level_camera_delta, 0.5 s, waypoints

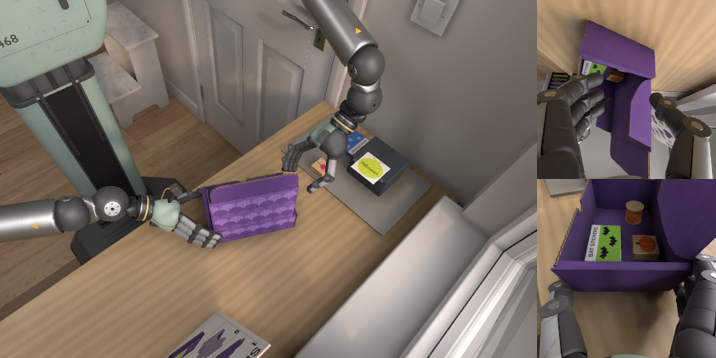R -114 797 420, 85 50 16, 26 -14 -96, 126, tips 0 -78 143, 23 79 143, 0 76 145, -23 71 148. L 115 703 486, -53 73 -43, 63 0 -78, 59, tips 0 39 145, 23 -37 146, 0 -37 146, -23 -37 146. Base. Camera 1608, 4 83 56, 100 -5 0

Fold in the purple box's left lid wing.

R479500462500472500496t500515505i500492504m500490504r500495502 L500500499500500500499t500500500i500500500m500500500r500499500 B500500500
